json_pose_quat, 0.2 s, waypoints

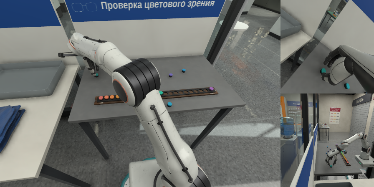R 736 381 48, 3 -1 -100, 100 0 3, 34, tips 21 39 177, 34 94 178, 8 94 178, -14 57 94, -30 56 84. Base. Camera 21 149 564, 67 -8 -74, -11 -99 0
{"arm": {"position": [0.736, 0.381, 0.048], "rotation": [0.015, 0.708, 0.706, 0.009], "gripper": 0.034, "thumb": [0.021, 0.039, 0.177], "index": [0.034, 0.094, 0.178], "middle": [0.008, 0.094, 0.178], "ring": [-0.014, 0.057, 0.094], "little": [-0.030, 0.056, 0.084]}, "base": [0.000, 0.000, 0.000]}

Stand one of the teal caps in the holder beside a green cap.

{"arm": {"position": [0.736, 0.379, 0.044], "rotation": [0.014, 0.707, 0.707, 0.013], "thumb": [0.021, 0.038, 0.177]}}
